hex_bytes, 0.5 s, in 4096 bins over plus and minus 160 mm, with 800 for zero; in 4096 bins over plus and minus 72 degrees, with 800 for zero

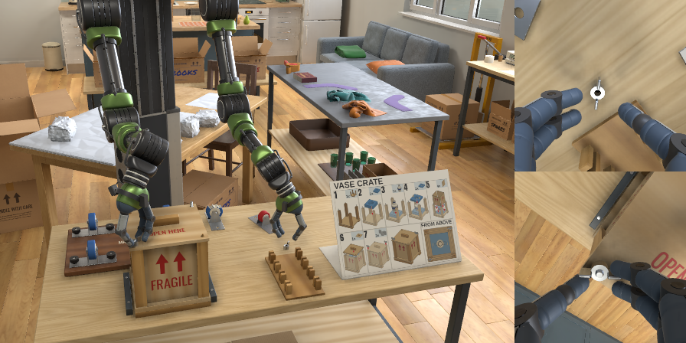R -297 708 1184, 0 100 -1, 53 1 85, 21, tips 0 -20 145, 12 18 147, -12 18 147. L 117 894 1535, 0 100 0, 88 0 -48, 35, tips 0 26 146, 12 -26 147, -12 -26 146. Base. Camera 952, 1 40 92, 100 -2 0

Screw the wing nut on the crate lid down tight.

7FE7ED7FF7FF8009CFD9680080E8118007EF7FC800800800800800800800800800B99800800800800800800800800800800800800
